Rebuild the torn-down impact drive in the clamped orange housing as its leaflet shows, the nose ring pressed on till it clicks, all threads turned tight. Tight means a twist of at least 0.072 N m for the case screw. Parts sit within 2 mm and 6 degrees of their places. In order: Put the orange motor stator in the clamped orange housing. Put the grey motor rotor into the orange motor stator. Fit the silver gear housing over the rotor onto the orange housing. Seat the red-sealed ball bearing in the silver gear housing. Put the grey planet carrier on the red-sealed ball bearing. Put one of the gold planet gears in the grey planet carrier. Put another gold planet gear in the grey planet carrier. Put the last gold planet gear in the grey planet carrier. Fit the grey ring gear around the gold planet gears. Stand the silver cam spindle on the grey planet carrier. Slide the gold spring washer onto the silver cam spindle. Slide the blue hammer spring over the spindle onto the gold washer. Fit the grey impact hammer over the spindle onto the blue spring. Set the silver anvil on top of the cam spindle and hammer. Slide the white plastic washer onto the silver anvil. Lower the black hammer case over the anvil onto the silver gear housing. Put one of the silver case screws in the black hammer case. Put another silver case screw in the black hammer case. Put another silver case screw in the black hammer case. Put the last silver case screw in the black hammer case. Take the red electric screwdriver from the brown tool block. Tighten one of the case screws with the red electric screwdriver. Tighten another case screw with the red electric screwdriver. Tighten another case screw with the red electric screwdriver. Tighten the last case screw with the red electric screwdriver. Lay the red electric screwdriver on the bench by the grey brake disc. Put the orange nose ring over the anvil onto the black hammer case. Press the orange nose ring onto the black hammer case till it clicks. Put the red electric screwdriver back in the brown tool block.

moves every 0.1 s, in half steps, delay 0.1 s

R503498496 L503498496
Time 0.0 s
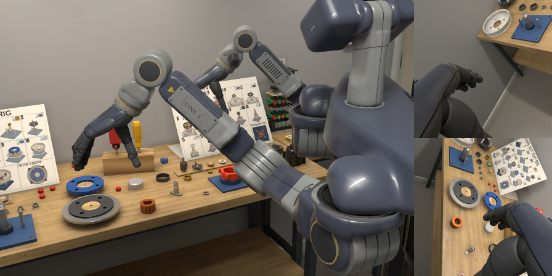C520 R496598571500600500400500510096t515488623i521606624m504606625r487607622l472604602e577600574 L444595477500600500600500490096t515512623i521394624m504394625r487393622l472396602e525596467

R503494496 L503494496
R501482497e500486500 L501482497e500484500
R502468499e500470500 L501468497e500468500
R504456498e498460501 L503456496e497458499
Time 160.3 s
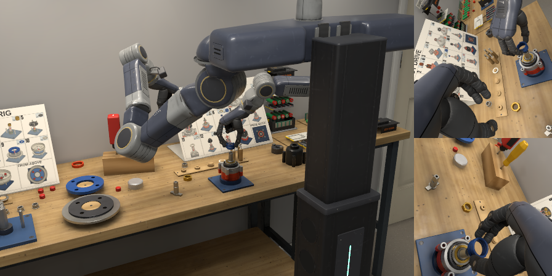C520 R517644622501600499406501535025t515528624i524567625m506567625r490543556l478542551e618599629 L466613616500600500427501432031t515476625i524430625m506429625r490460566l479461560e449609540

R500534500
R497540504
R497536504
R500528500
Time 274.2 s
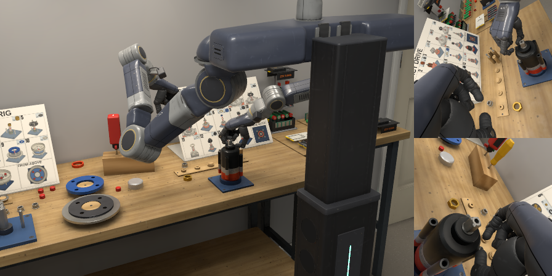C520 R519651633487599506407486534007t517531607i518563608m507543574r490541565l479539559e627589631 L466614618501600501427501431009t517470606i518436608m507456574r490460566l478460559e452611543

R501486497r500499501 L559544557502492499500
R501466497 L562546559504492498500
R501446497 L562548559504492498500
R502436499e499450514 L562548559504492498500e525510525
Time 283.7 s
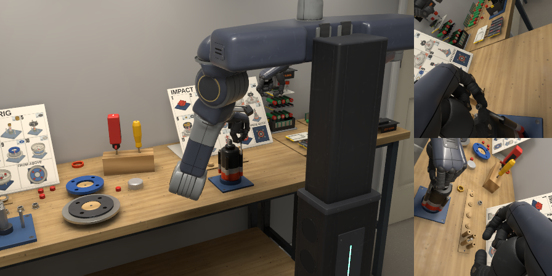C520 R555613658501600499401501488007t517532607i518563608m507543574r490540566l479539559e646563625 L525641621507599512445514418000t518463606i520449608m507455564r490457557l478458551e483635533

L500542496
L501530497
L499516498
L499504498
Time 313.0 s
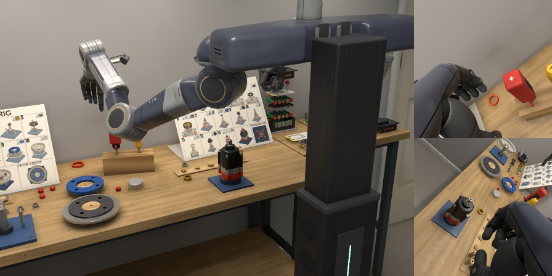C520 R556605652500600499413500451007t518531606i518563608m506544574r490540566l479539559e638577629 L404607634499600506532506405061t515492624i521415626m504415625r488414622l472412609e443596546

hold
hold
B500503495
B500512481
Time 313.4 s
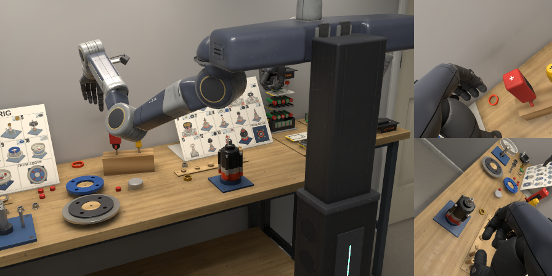C520 R556605652501600499413500450007t518531606i518563608m506544574r490540566l479539559e637577629 L404607634499600506532506405061t515492624i521415626m504415625r488414622l472412609e443596546

R501498497 B500524463
B500532452
B500532451
B500525461
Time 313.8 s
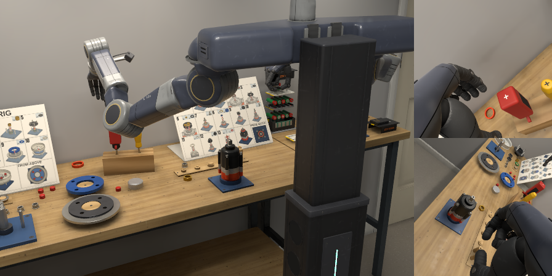C520 R561605649501600499409500459007t518531606i518563608m506544574r490540566l479539559e639577618 L408607646499600506522506403061t515492624i521415626m504415625r488414622l472412609e437596554

B500514478
hold
hold
hold
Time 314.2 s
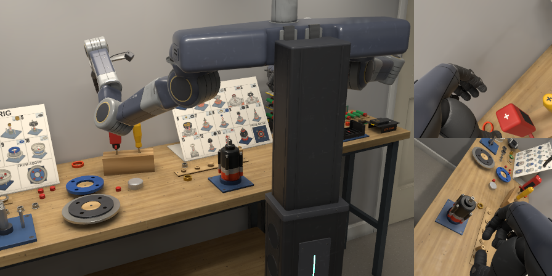C520 R562605645501600499406501466007t518531606i518563608m506544574r490540566l479539559e639577608 L410608654500600506515506401061t515492624i521415626m504415625r488414622l472412609e433596561

hold
hold
hold
hold
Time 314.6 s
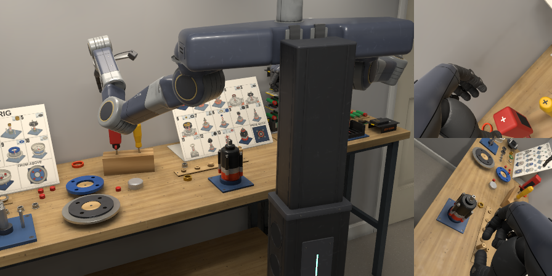C520 R564605646501600499406500466007t518531606i518563608m506544574r490540566l479539559e640577609 L411607654500600506515506401061t515492624i521415626m504415625r488414622l472412609e434596560

hold
hold
L504502498
L501520497
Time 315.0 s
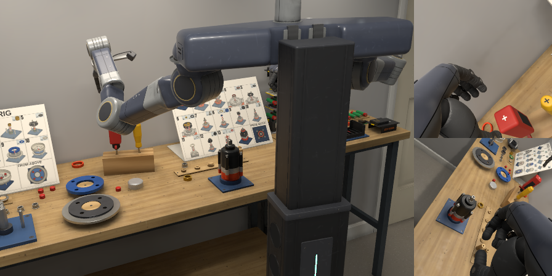C520 R563605646501600499406500466007t518531606i518563608m506544574r490540566l479539559e640577609 L411608654500600506515506401061t515492624i521415626m504415625r488414622l472412609e434596560

L501538497
L501542497
L502538499
L502522499
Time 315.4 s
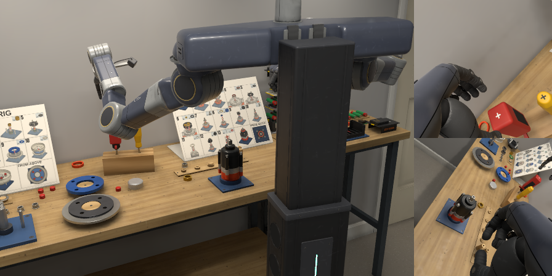C520 R563605645501600499406500466007t518531606i518563608m506544574r490540566l479539559e640577609 L411615654500600506515506401061t515492624i521415626m504415625r488414622l472412609e435600559

hold
hold
hold
hold
L503516501500502500500
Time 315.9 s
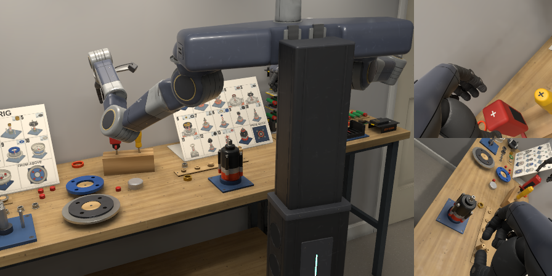C520 R563605645501600499406500466007t518531606i518563608m506544574r490540566l479539559e640577609 L411618654500600506515506401061t515492624i521415626m504415625r488414622l472412609e436601559

L502536504500504500500
L502548504
L502548499
L501548497
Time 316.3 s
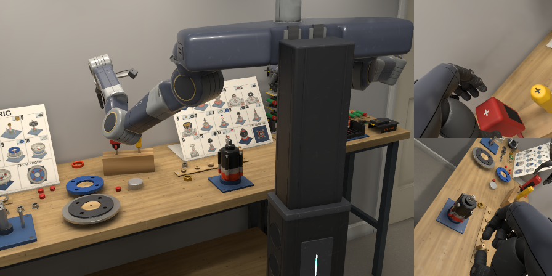C520 R563605646501600499406500466007t518531606i518563608m506544574r490540566l479539559e640577609 L411624655500600506513506401061t515492624i521415626m504415625r488414622l472412609e437604558

L501548497
L501548497
L501546497
L502542499
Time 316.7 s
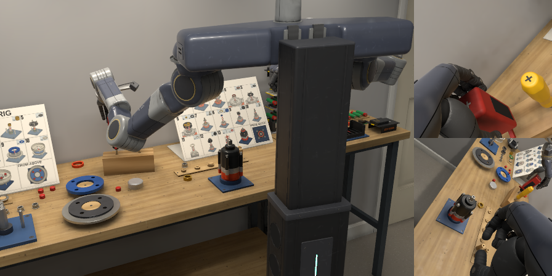C520 R563605645501600499406500466007t518531606i518563608m506544574r490540566l479539559e640577609 L411635655500600506513506401061t515492624i521415626m504415625r488414622l472412609e440608557

L502532499
L501516497
L501504497
hold
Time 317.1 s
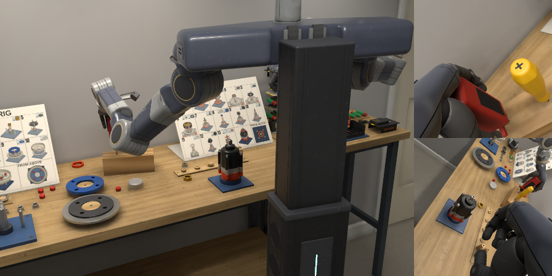C520 R563605646501600499406500466007t518531606i518563608m506544574r490540566l479539559e640577609 L411643655500600506513506401061t515492624i521415626m504415625r488414622l472412609e442611556

hold
Lt500496500i500503500m500504500r500504500l500505500
Lt500495500m500505500r500505500l500506500
Li500504500m500505500r500505500l500506500
Lt500496500i500504500m500505500r500505500l500506500
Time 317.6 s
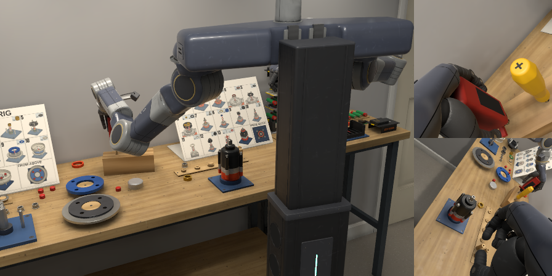C520 R563605646501600499406500466007t518531606i518563608m506544574r490540566l479539559e640577609 L411643655500600506513506401056t515489624i521417626m504418625r488417622l473416609e442611556

Lt500496500i500504500m500505500r500505500l500506500
Lt500501500i500505500m500505500r500505500l500506500
Li500505500m500505500r500505500l500506500
Li500501500m500505500r500505500l500506500
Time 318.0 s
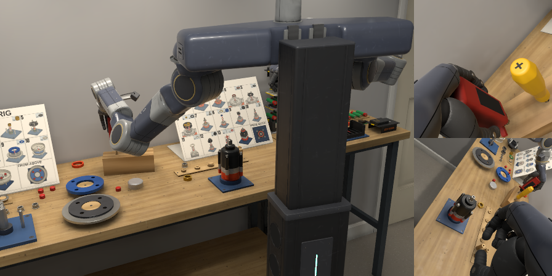C520 R563605646501600499406500466007t518531606i518563608m506544574r490540566l479539559e640577609 L411643655500600506513506401047t515485625i521422626m504424625r488423622l472424609e442611556

Lm500505500r500505500l500505500
Lm500505500r500505500l500505500
Lt501481497i500511498m500504499l500501500
Lt503463490i499521495m500508497l500499500
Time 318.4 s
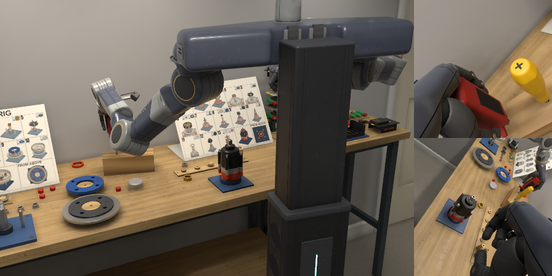C520 R563605646501600499406500466007t518531606i518563608m506544574r490540566l479539559e640577609 L411643655500600506513506401046t515488624i521423626m504429626r488430622l472431609e442611556

L501496497t504454482i499526492m500513494
L501476497t504457483i499522493m501514494r500508498e489488501
L502454499t504455482i500526492m501518494l500504500
L501438497
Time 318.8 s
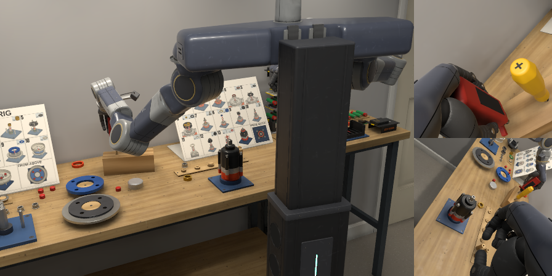C520 R563605646501600499406500466007t518531606i518563608m506544574r490540566l479539559e640577609 L411641655500600506513506401035t516480624i520429625m504429625r488431622l472430609e441610556

L501432497t504455481
L501432497r501506498
L504432498
L502422499
